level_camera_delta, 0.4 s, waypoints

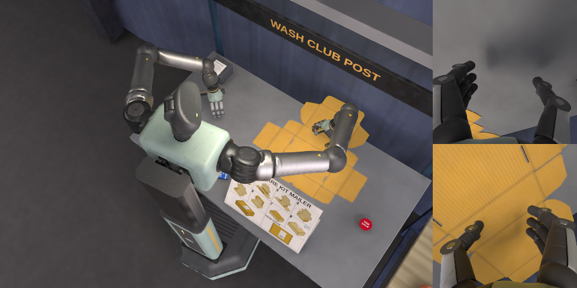R 329 1801 897, -24 96 13, -38 -22 90, 78, tips 0 -48 145, 23 48 147, 0 48 147, -23 48 147. L -188 1805 1114, 8 99 -8, -2 8 100, 103, tips 0 61 146, 23 -60 147, 0 -60 147, -23 -60 147. Base. Camera 1864, -10 89 44, 99 11 0

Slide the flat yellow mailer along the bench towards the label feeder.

R587502418485538487535t500481500i500517500m500517500r500517500 L540502482500451507501t500500500i500500500m500500500r500500500 B500500500
